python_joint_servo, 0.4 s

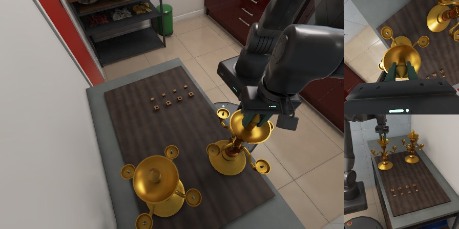R joints -52 26 77 0 77 169, 408 347 1174, 0 0 -100, 89 -45 0, 27. Torso joints 536. Base. Camera 686 476 1581, -18 -51 -84, -92 40 -4
arm.servo_j([-0.913, 0.454, 1.337, 0.002, 1.345, 2.954])
arm.gripper.move(0.027)
torso.move(0.536)
base.move(0.000, 0.000, 0.000)

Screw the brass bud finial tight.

arm.servo_j([-0.914, 0.454, 1.336, 0.002, 1.348, 2.953])
arm.gripper.move(0.038)
